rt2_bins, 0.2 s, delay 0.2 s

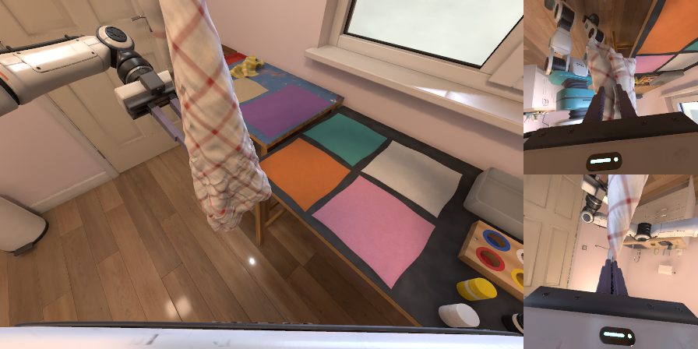R 431 110 1381, 15 93 -34, -99 15 -3, 2. L 465 152 1019, -53 -64 -56, 77 -64 -1, 27. Base. Camera 146 1 1304, 63 1 -77, 1 -100 0

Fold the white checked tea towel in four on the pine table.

0 128 128 128 128 128 128 255 127 128 128 126 128 128 207 128 128 128
